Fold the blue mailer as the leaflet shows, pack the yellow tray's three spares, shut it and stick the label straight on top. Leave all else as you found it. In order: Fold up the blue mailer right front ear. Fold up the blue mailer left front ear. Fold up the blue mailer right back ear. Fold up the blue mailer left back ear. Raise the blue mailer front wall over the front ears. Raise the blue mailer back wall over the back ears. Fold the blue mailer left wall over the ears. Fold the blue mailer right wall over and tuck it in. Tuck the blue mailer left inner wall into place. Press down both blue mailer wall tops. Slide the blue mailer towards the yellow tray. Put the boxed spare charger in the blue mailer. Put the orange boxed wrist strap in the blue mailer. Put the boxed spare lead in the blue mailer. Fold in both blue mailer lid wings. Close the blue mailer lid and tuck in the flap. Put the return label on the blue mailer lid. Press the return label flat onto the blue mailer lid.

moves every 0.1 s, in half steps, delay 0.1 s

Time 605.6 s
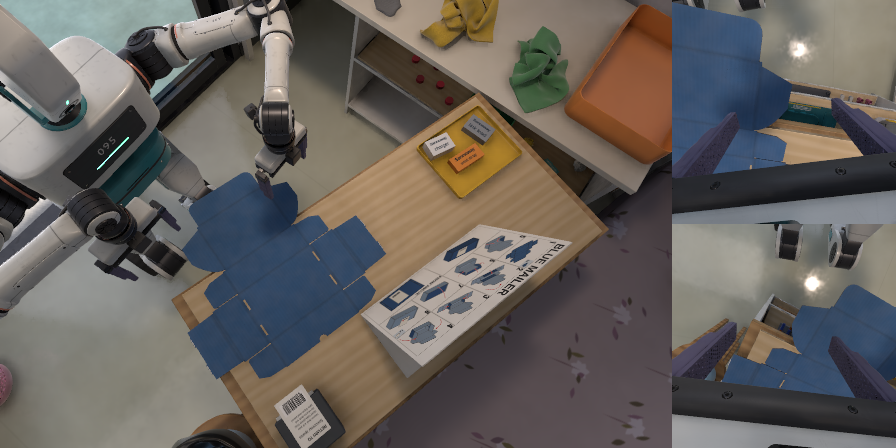C573 R413734302500600500557500582128e356679256 L483750358500600500557500582128e475693432

hold
B505500500
B519500500
B534500500
B543500500
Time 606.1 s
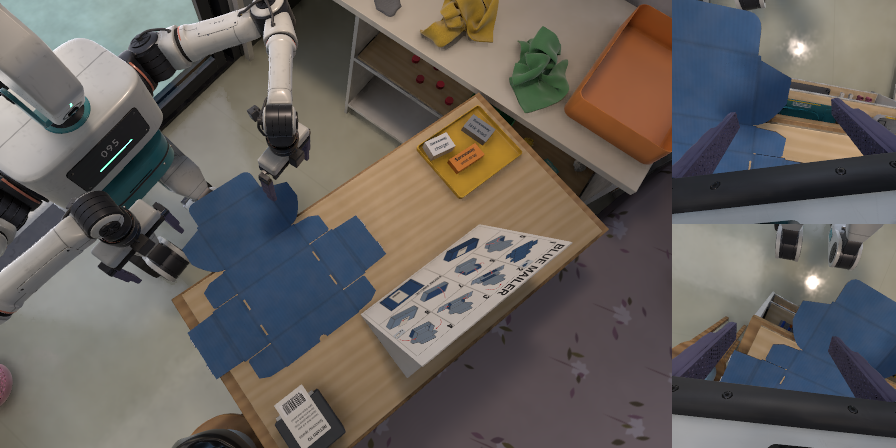C573 R417733300500600500557500582128e358679254 L487749355500600500557500582128e478693430

B541500500
B529500500
B513500500
hold
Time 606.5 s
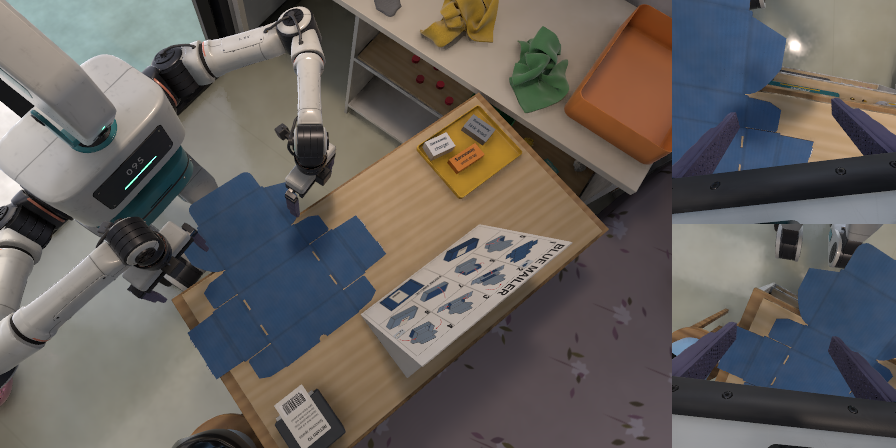C573 R430734290500600500557500582128e372679244 L500750346499600500557500582128e492693420

hold
hold
hold
hold
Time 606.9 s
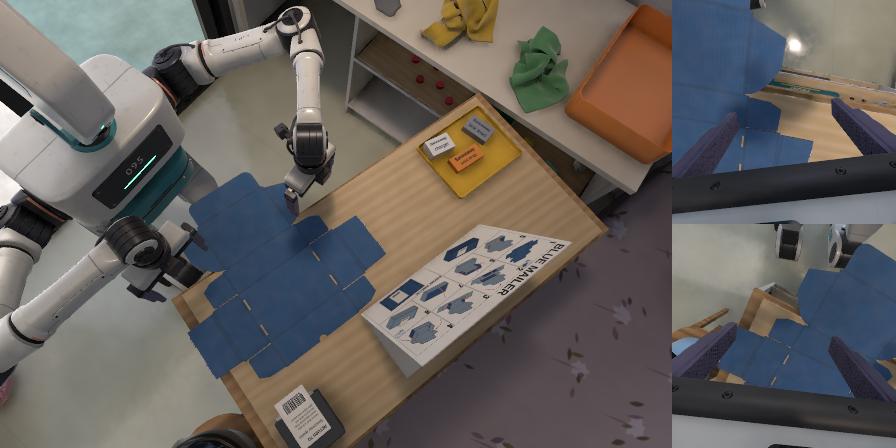C573 R430734291500600500557500582128e372679244 L500750346500600500557500582128e492693420

R524512483504540502460 L520506474493462505460
R549526467506582505460 L543512448487424511460
R559532461507596508460e521502507 L553518437485410515460
R558530463506596505500e519500507 L550516438484410514500
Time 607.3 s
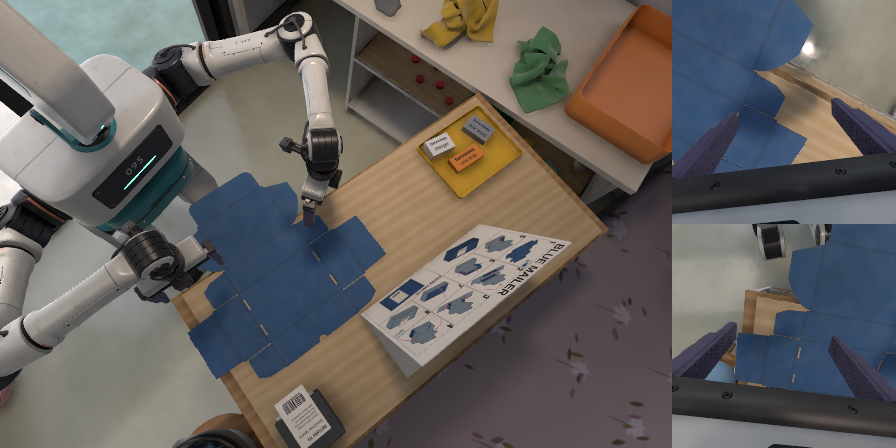C573 R437737286497600504584500554122e374680244 L506751339495600493523508597122e493694417

R556528462505596503460e518504505 L549514440482410513460
R557530460507596504460e521508504 L550514438482410513460
R559530461506596505460e522508505 L552516439484410514460
R558530463506596505460e526510507 L550516438485410512460
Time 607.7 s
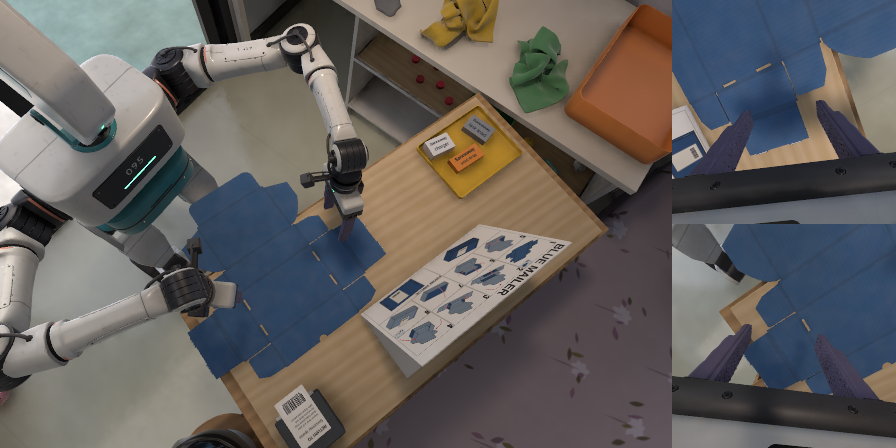C573 R449744278498599511599504483082e379681246 L517755326495597478455518588086e494697412

R558530463504596505460e523508508 L550514438483410511460
R556528462504596505460e523510508 L550514438483410511460
R556528462507596504460e525510508 L552514439482410513460
R559530461507596504460e526510511 L551514436484410514460
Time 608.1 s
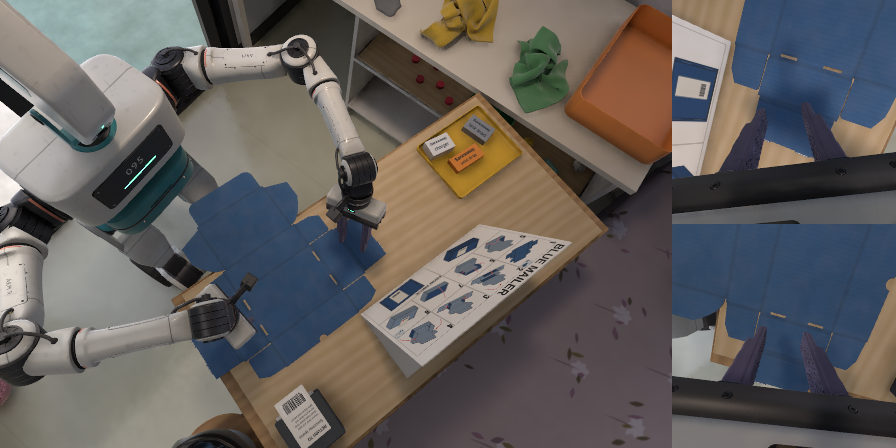C573 R460749271501599515569510428048e385683248 L527758314503594467413519545048e494698405

R559530461504596505460 L551514436485410512469
R556530462506596505500 L550514438483410511500
R558528463506596505462 L550514438483410511500
R558528463504596505500 L548514444485416512500e478498421
